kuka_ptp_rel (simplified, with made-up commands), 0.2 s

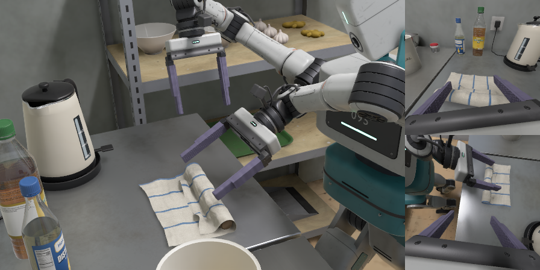R joints -30 109 65 105 -50 101 -37, 360 -302 141, 8 33 -94, 97 -23 0, 110. L joints 126 -12 -104 106 59 -86 -51, 473 -129 74, 89 -9 -44, -2 -99 16, 126. Torso joints 222. Base. Camera 913 643 651, -44 -76 -48, -85 52 -5

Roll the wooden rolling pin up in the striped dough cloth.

L: PTP_REL {A1 0.50, A2 -0.99, A3 -4.34, A4 4.52, A5 -7.10, A6 0.37, A7 1.99}
